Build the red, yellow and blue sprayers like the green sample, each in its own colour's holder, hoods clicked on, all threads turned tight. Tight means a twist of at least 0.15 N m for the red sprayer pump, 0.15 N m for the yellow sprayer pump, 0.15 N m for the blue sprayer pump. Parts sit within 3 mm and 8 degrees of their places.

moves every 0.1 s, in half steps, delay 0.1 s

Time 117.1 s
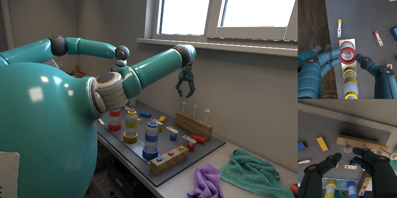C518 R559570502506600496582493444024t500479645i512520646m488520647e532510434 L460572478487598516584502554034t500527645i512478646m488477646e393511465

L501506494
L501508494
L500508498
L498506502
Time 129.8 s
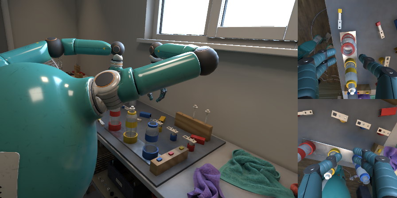C518 R515565463505600496587494451024t500479645i512520646m488520647e546510399 L460569478499600499584501554051t500534645i512467647m488467646e386514469

R607502549502518498500
R609504548500518498500
R607502547502518498500
R607502549502518498500
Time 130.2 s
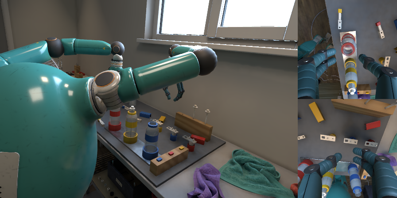C518 R539566473504600495579494439024t500479645i512520646m488520647e545510402 L460569478499600499584501554051t500534645i512467647m488467646e386514469

R607502549502520498500e483492557
R601506545502518498500e480494565
R586510541502514498500
R562514530500510498500
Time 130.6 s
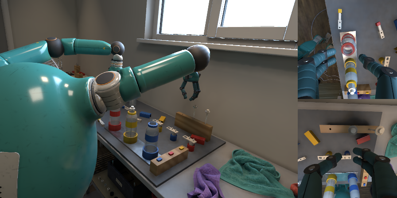C518 R563567483504600495569494428024t500479645i512520646m488520647e542509414 L460569478499600499584501554051t500534645i512467647m488467646e386514469

R533514518
R513512508502502498500
hold
hold
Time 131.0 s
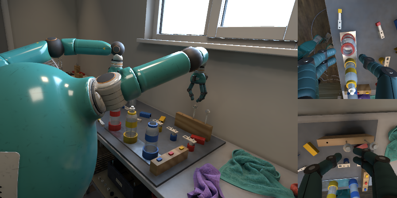C518 R572570487504600495565493425024t500479645i512520646m488520647e540511422 L460569478499600499584502554051t500534645i512467647m488467646e386514469

hold
R500508500t500504500i500496500m500496500
R502518500i500495500m500495500
R502530502t500504500m500495500
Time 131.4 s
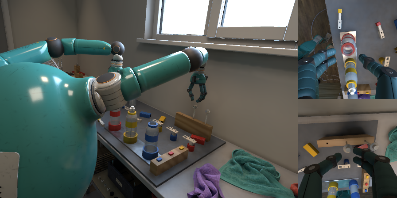C518 R572570487505600495565493425023t500480645i512520646m488520647e540511422 L460569478499600499584502554051t500534645i512467647m488467646e386514469

R502536502t500501500i500499500m500498500
R502530500t500505499i500496499m500496499
R500518500t500501500i500499500m500499500
R500508500t500504499i500496499m500496499
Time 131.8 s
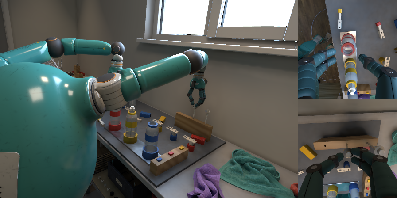C518 R573577487505600495565493425014t500483645i512516646m488515646e540514422 L460569478499600499584502554051t500534645i512467647m488467646e386514469

R500502500t500503501i500496501m500496501
R500502500
Rt500503501i500496501m500496501
Rt500499500i500495500m500495500
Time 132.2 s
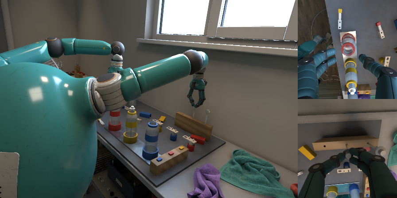C518 R573578487505600495565493425007t500487646i512512647m488511647e541514422 L460569478499600499584501554051t500534645i512467647m488467646e386514469

Rt500499500i500494500m500499500
Rt500504499i500498499m500498499
Rt500509497i500498498m500496498
Rt500513495i500496497m500493497
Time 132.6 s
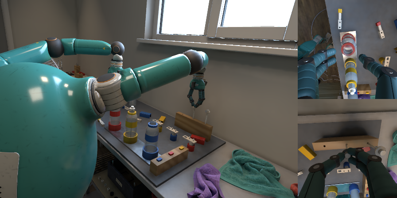C518 R573578487505600495565493425004t500486646i512508647m488509647e541514422 L460569478499600499584502554051t500534645i512467647m488467646e386514469

Rt500512495i500492497m500491497
Ri500492497m500492497
hold
hold
R500490500 L484496500
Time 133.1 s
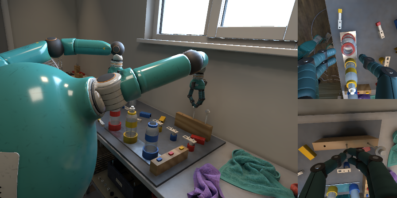C518 R572578487505600495565493425001t500490645i512508646m488508646e541514422 L460569478499600499584502554051t500534645i512467647m488467646e386514469

R500474500 L462490501
R500446500 L430480501
R498424500 L403474500
R496414501 L387470500
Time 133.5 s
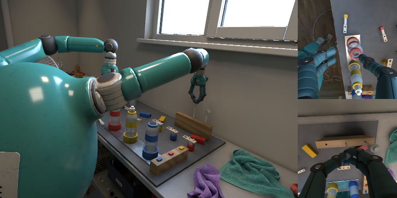C518 R573570487505600495565493425001t500490645i512508646m488508646e540512422 L449566478499600500584501554051t500534645i512467647m488467646e377512472

R494414499e479470513 L383468499500500500500e384476505
R473424497498496500500 L381468499e383478497
R445436497500492500500 L381468499e384486489
R416456493500488500500 L381470501e387492482
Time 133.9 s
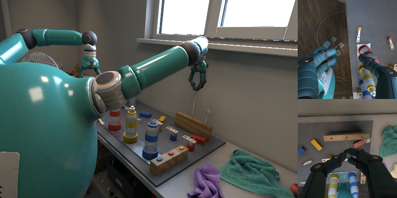C518 R568552487505600495567493426001t500490645i512508646m488508646e537506423 L423559479500600500584500554051t500534645i512467647m488467646e351507473

R392464492500486500500 L383464501
R380474489498484500500 L381468499
R378472490500484500500e495476478 L385468501500500500500
R376474490500484500500 L395478499
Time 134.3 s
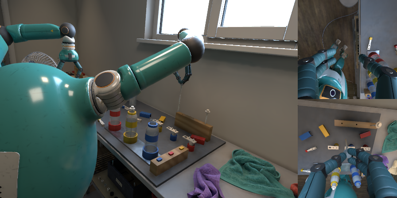C518 R544544485506600496575493434001t500490645i512508646m488508646e538502415 L397551479500600500584500554051t500534645i512467647m488467646e327506467

R376474492498484502500 L415488499
R378476492498484502500 L446500501
R378476494500484502500 L476506501
R378474492500484502500e466464520 L494506501
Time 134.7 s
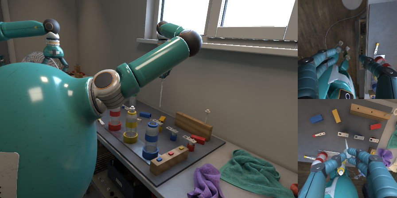C518 R520539483506600496581493442001t500490645i512508646m488508646e535497415 L381549479500600500584500554051t500534645i512467647m488467646e310507459

R378474492498484500500
R376474492498484500500 L500500500
R376474492500484502500
R378474492500484502500e445464529
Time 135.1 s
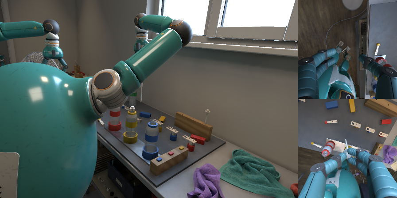C518 R490533481507600497589492454001t500490645i512508646m488508646e526489421 L380550479500600500584500554051t500534645i512467647m488467646e310508459

R380476491500484502500e437462530
R392482492500486500500e442472532
R410490493500488502500e447476525
R443504497498492502500
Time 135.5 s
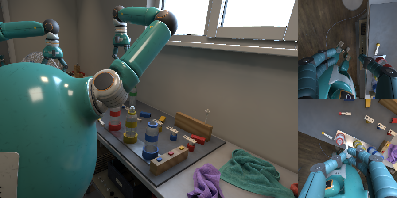C518 R465528479507600498593492465001t500490645i512508646m488508646e513481427 L380550479500600500584500554051t500534645i512467647m488467646e310507459

R476508499
R494506499500498502500
hold
R500500500
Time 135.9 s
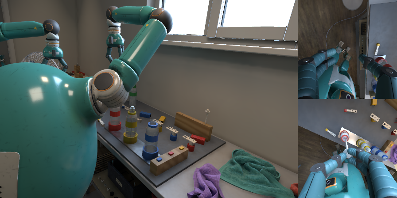C518 R459529479507600498594493467001t500490645i512508646m488508646e509480430 L380550479500600500584500554051t500534645i512467647m488467646e310508459

hold
hold
R500504500
R500510500500500502500
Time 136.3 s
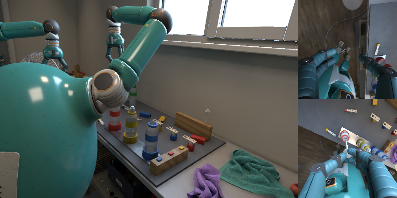C518 R459529479506600498594493468001t500490645i512508646m488508646e509480430 L380550479500600500584500554051t500534645i512467647m488467646e310508459

R500512500
R500512502
R498510502
R498510500
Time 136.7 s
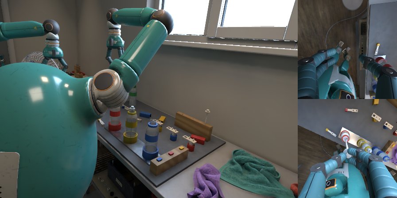C518 R459532479505600498594494468001t500490645i512508646m488508646e510481430 L380550479500600500584500554051t500534645i512467647m488467646e310508459

R500512498
R502510500
R500506500
R500502500
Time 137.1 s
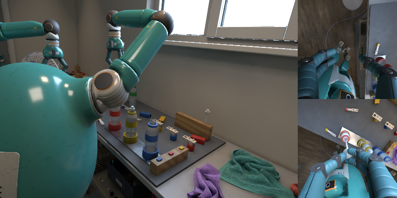C518 R459534479505600498594494468001t500490645i512508646m488508646e510481431 L380550479500600500584500554051t500534645i512467647m488467646e310508459

hold
hold
R500512500
R500528500
R500552500
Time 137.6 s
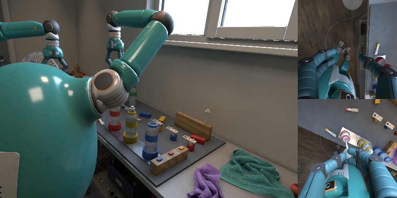C518 R459535479505600498594494468001t500490645i512508646m488508646e511482431 L380550479500600500584500554051t500534645i512467647m488467646e310508459

R500572502
R500584502e510518513
R500588500e506518515
R500584500e506520517
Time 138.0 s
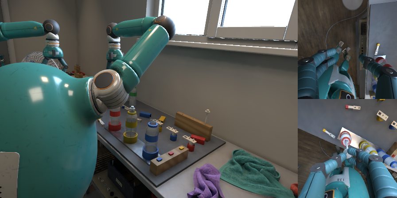C518 R459550479505600498594494468001t500490645i512508646m488508646e513485433 L380550479500600500584500554051t500534645i512467647m488467646e310508459

R500578500e505522520
R500560500e504516516
R500538500
R500514500
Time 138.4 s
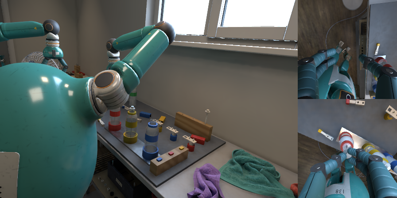C518 R459567479505600497594494468001t500490645i512508646m488508646e513490438 L380550479500600500584500554051t500534645i512467647m488467646e310508459

hold
R500500500
hold
hold
R500504498
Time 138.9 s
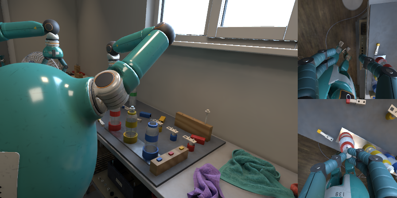C518 R459569479505600498594494468001t500490645i512508646m488508646e513490438 L380550479500600500584500554051t500534645i512467647m488467646e310508459

R500508498
R500510498
R500510500
R500510500
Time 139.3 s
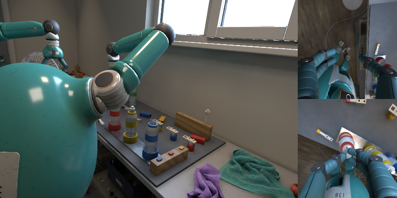C518 R459570479505600498594494468001t500490645i512508646m488508646e513491438 L380550479500600500584500554051t500534645i512467647m488467646e310508459

R500512500
R500512500
R500508500
R500504500
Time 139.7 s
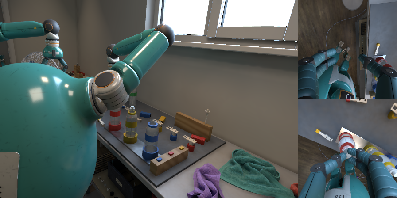C518 R459572479505600498594494468001t500490645i512508646m488508646e513492439 L380550479500600500584500554051t500534645i512467647m488467646e310508459

hold
R500500500
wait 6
Rt500507497i500496498m500496498
Rt500498499i500504500m500504500
Rt500491500i500510500m500511500
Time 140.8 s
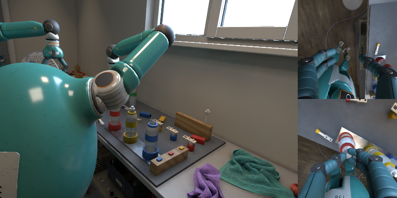C518 R459573479505600498594494468001t500490645i512509646m488508646e513492439 L380550479500600500584500554051t500534645i512467647m488467646e310508459

Rt500489500i500511500m500512500
Ri500511500m500511500
Rt500496500i500508500m500508500
hold
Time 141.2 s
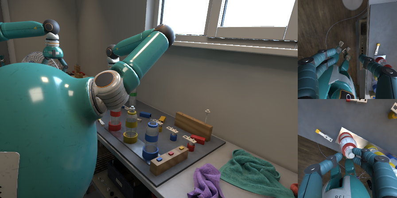C518 R459573479505600498594494468023t500479645i512520646m488520646e513492439 L380550479500600500584500554051t500534645i512467647m488467646e310508459

Ri500500501m500500501
Ri500498500
Ri500497500m500497500
hold
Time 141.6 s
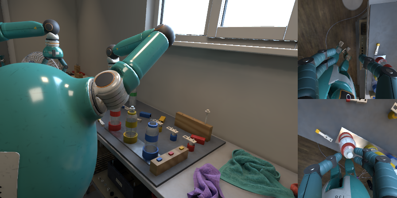C518 R459573479505600498594494468025t500479645i512521647m488522647e513492439 L380550479500600500584500554051t500534645i512467647m488467646e310508459

R500498500
R500486500
R502472498500502500500t500497500i500503500m500503500
R515466478502512500500t500489500i500510500m500510500
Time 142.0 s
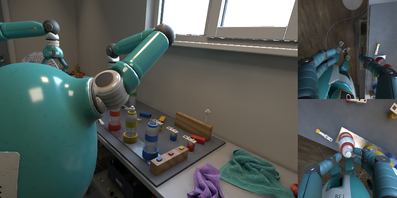C518 R459571479505600498594494468024t500479645i512520646m488520646e514491439 L380550479500600500584500554051t500534645i512467647m488467646e310508459

R531466456502524500500t500490500m500510500
R551476429500538500500
R567488411500550500500
R578496403502558500500e581522397
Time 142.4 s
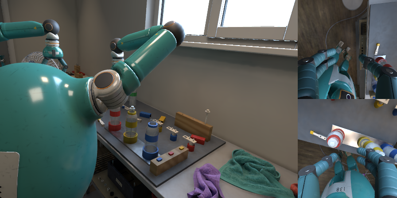C518 R467564467505600498585495447043t500469645i512529646m488530647e521490429 L380550479500600500584500554051t500534645i512467647m488467646e310508459

R584498402502562500500i500501500e582540387
R587500410500562500500e583572391
R596504417500564500500
R606510430500566500500
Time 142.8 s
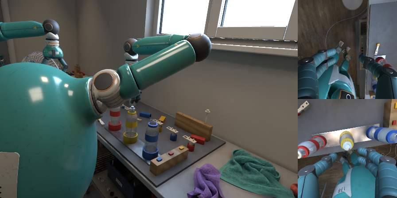C518 R486564447503600497552497415044t500469645i512530646m488530647e540500405 L380550479500600500584500554051t500534645i512467647m488467646e310508459

R609514442500568500500
R615520455500568498500
R621524468500568498500
R619536485500564500500e491552412
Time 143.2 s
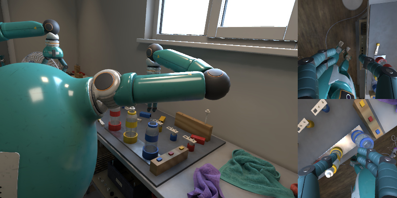C518 R510568435500600498504498400044t500469645i512530646m488530647e550525379 L380550479500600500584500554051t500534645i512467647m488467646e310508459

R616550495500560498500e483512432
R612560506500556498500e486498455
R611566514500552498500e493500477
R609570520502550498500e498496496
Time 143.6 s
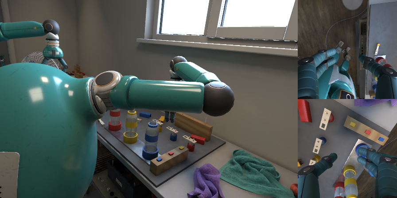C518 R534579434498600498460497408044t500469645i512530646m488530647e547532364 L380550479500600500584500554051t500534645i512467647m488467646e310508459

R606570523502548498500e503494510
R598568524502544498500
R586564523502538498500
R558552515499526496500
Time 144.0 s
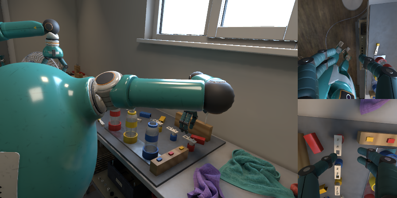C518 R556594439497600499431497428044t500468645i512530646m488530647e548530365 L380550479500600500584500554051t500534645i512467647m488467646e310507459

R531532508501512496500
R514516502502504498500
hold
hold
